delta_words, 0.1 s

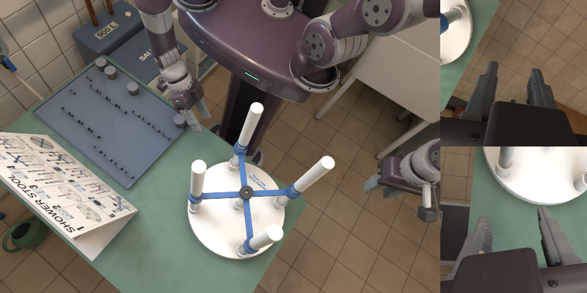R 24 781 443, 47 76 -45, -41 -26 -87, 54. L 444 633 199, 0 100 0, 97 0 -25, 36. Base. Camera 968, 9 90 42, 99 -10 0

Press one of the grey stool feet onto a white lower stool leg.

R left 30 down 36 away 27 tipaway 6 ccw 4 tipleft 7 L right 0 tipaway 0 B500500500
